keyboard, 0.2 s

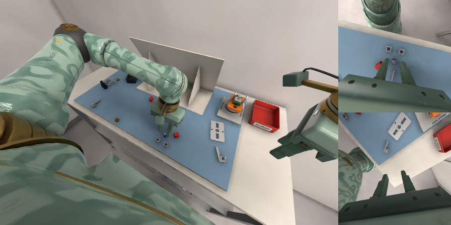R 262 256 98, 0 100 0, 78 0 62, 36. L -17 402 222, -11 97 -20, -86 1 50, 32. Base. Head 30 52. Camera 465, 0 79 62, 100 0 0

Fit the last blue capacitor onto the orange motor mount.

L> a1 f12
